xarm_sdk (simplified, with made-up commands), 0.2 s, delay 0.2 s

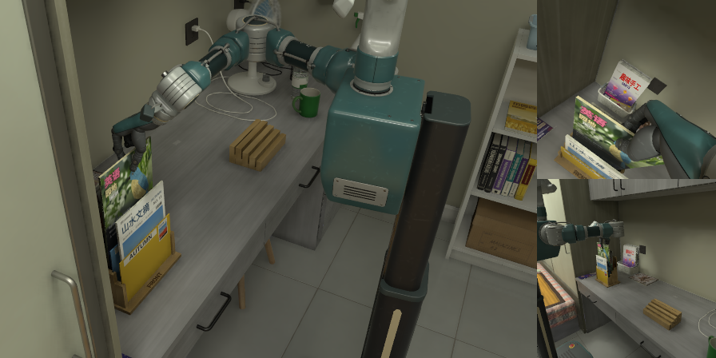R 553 57 1096, 3 17 -99, 100 -3 3, 0, tips 18 34 125, 23 50 125, 6 49 124, -10 43 56, -22 41 51. Base. Camera -4 965 1808, 20 -79 -58, -96 -28 6
arm.set_servo_cartesian([552.7, 57.4, 1096.3, 178.3, -9.7, 88.5])
arm.set_gripper_position(0)
arm.move_thumb(18.2, 34.4, 125.1)
arm.move_index(23.4, 49.7, 125.0)
arm.move_middle(6.2, 49.0, 123.5)
arm.move_ring(-9.9, 43.3, 55.9)
arm.move_little(-21.9, 41.4, 50.8)
base.move(0.0, 0.0, 0.0)

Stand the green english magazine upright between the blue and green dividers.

arm.set_servo_cartesian([550.5, 56.6, 1089.3, 179.3, -9.1, 87.4])
arm.move_thumb(18.6, 47.8, 121.0)
arm.move_index(21.7, 43.5, 122.6)
arm.move_middle(5.7, 45.2, 121.5)
arm.move_ring(-10.0, 43.2, 56.1)
arm.move_little(-21.2, 40.7, 51.4)
base.move(0.0, -0.2, 0.0)
